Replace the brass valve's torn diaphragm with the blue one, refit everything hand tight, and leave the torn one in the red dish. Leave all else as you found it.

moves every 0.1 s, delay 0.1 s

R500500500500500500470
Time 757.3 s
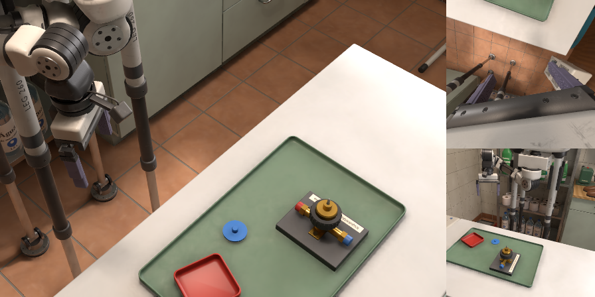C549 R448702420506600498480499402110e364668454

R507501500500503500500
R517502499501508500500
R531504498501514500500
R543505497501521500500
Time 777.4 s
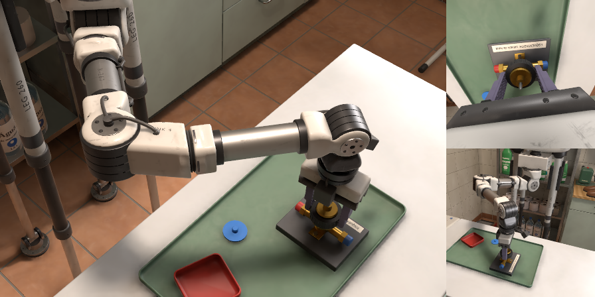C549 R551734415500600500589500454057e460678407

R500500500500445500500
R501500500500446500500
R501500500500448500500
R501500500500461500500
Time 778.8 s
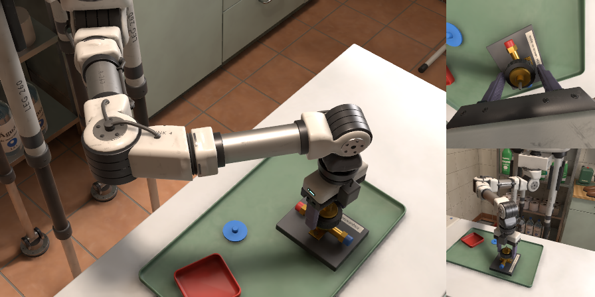C549 R551734415500600500578500563067e461680407

R500500500500545500500
R500500500500554500500e501500500
R500500500500555500500
R500500500500555500500
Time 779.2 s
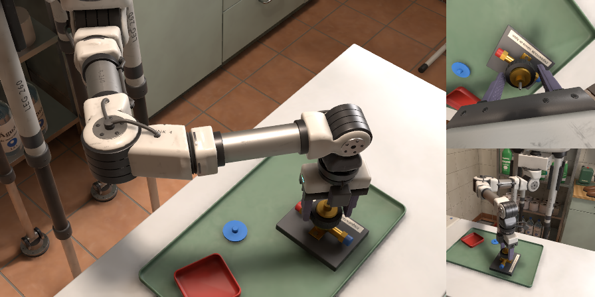C549 R551734415500600501600500504067e461680407

R500500500499554500500
R500500500500554500500
R500500500500555500500
R500500499500555500500
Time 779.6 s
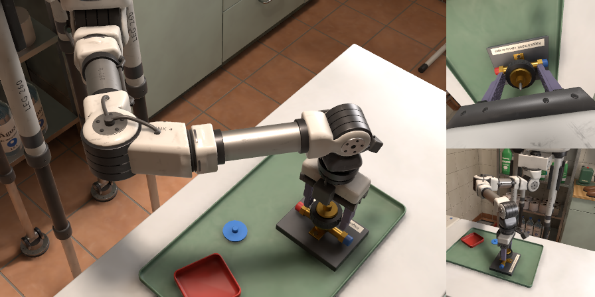C549 R551734415500600501571500430067e461678407

R500500500500555500500
R500500500500555500500
R500500500499554500500
R500500500499554500500e498498500
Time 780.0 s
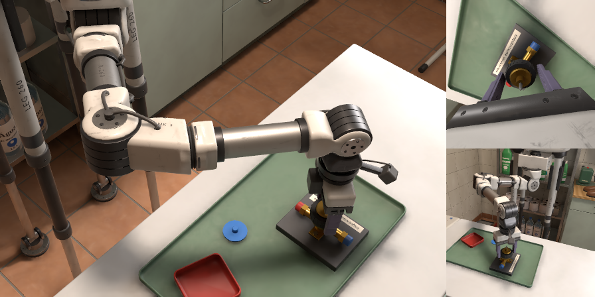C549 R551734415500600500497500400067e461676408

R500500500500555499500
R500500500500555499500
R500500500500555500500
R500500500500555500500
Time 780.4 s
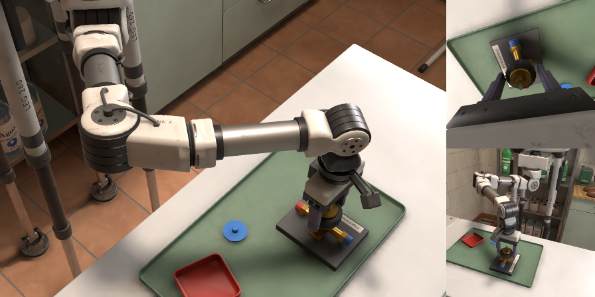C549 R551734415500600500425500434067e460674408

R500500500500554500500
R500500500500554500500
R500500500500555500500
R500500500500555500500
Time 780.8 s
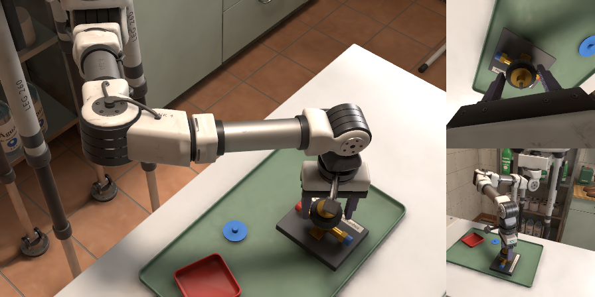C549 R551734415500600500400500509067e460671408

R500500500500552500500
R500499500500539500500
R500499500500524500460
R500500500500512500460
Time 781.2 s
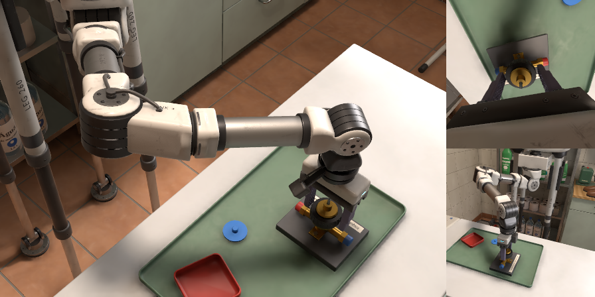C549 R551734415500600500427500568067e461667409

R500501500500505500460
R500500500500502500500
R500500500500501500460
R501500499500500500490
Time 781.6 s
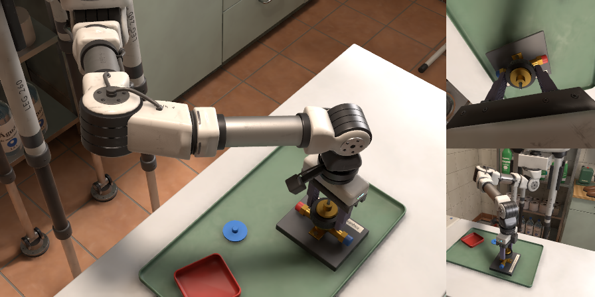C549 R551734415499600500433500574058e461667409

R501500499500500499490
R501500500500500499490
hold
hold
hold
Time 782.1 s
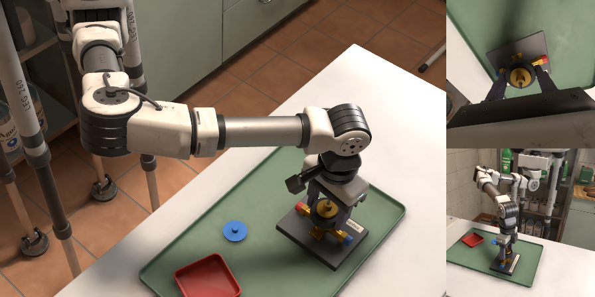C549 R551734415500600500433500574058e461667409

hold
R500500499500477500500
R500500499500454500500
R501500500500445500500
R501500500500444500500e500511498
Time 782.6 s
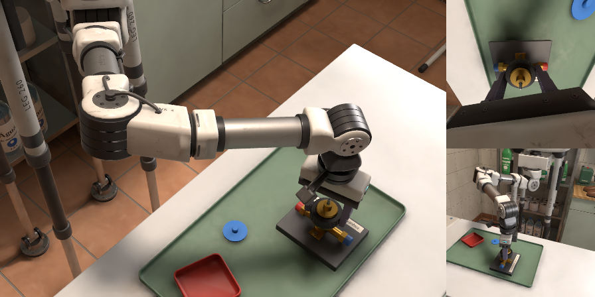C549 R551734415500600500408500539058e461668409

R501500500500444500500
R500500499500445500500
R500500499500445500500
R501500500500444500500
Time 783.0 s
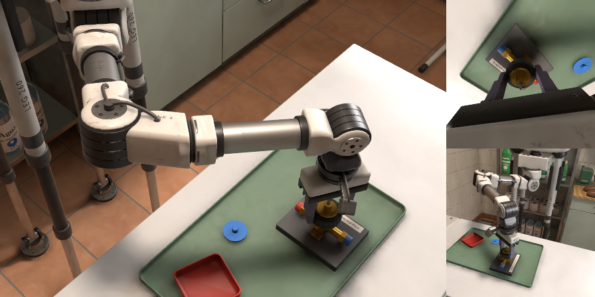C549 R551734415500600500409500459058e460672408

R501500500500444500500
R501500500500444500500
R501500500500444500500
R501500500500444500500
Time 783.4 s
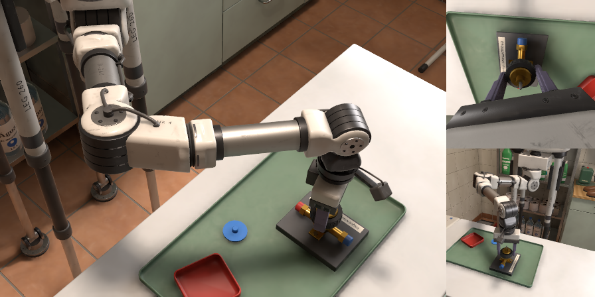C549 R551734415500600500468500405058e460674408

R501500500500444500500
R501500500500444500500
R501500500500444500500
R501500500500444500500
